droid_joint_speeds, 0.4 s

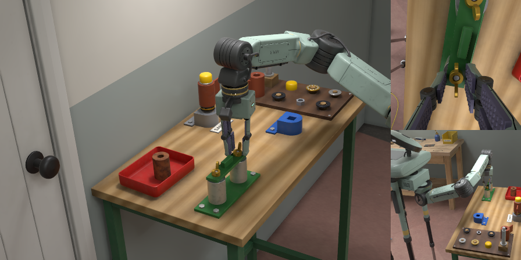R joints 13 110 -72 96 -67 105 -19, 593 304 106, 0 0 -100, 95 31 -1, 28. Torso joints 555. Base. Camera -223 1352 867, 59 -65 -47, -76 -64 -7

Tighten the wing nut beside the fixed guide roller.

[0.00, 0.00, -0.01, 0.01, 0.00, -0.01, 0.02, 1.00, 0.000, 0.000, 0.000, 0.000]
